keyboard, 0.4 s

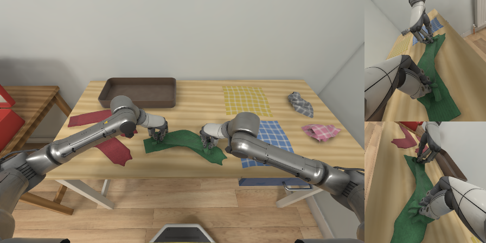R 112 602 364, 0 100 0, -80 0 60, 0, tips 16 39 135, 25 55 136, 6 56 135, -11 52 131. L -103 598 401, 0 100 0, -96 0 -29, 0, tips 17 -39 135, 25 -53 135, 7 -54 136, -11 -51 132. Base. Head 0 50. Camera 1467, 0 77 64, 100 0 0

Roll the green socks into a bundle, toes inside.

R> a1 f7 w1 x1 L> d1 f8 w1
